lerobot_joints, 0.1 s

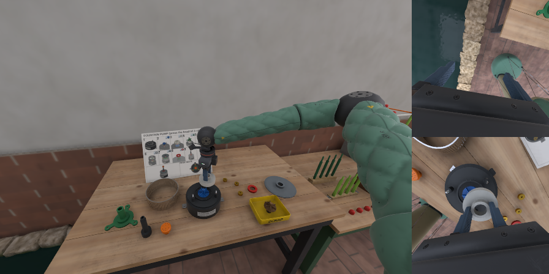R joints 108 42 -115 116 -83 73 10, 682 -142 166, 0 0 -100, 86 -51 0, 39. L joints 114 106 -88 134 103 -113 30, 387 578 342, 0 0 -100, 0 -100 0, 110. Torso joints 630. Base. Camera 148 -16 641, 88 -19 -44, -21 -98 0
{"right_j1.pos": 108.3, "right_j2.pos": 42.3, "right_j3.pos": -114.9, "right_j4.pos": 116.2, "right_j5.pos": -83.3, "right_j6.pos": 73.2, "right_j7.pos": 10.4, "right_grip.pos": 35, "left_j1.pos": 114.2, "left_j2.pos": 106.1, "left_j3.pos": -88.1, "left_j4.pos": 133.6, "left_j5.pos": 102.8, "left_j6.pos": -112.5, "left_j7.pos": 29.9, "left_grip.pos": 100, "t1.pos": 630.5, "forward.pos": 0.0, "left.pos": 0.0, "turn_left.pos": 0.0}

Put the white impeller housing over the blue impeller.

{"right_j1.pos": 107.7, "right_j2.pos": 40.8, "right_j3.pos": -115.0, "right_j4.pos": 117.8, "right_j5.pos": -84.1, "right_j6.pos": 72.1, "right_j7.pos": 13.5, "right_grip.pos": 0, "left_j1.pos": 114.2, "left_j2.pos": 106.0, "left_j3.pos": -88.0, "left_j4.pos": 133.6, "left_j5.pos": 102.9, "left_j6.pos": -112.6, "left_j7.pos": 30.1, "left_grip.pos": 100, "t1.pos": 629.4, "forward.pos": 0.0, "left.pos": 0.0, "turn_left.pos": 0.0}
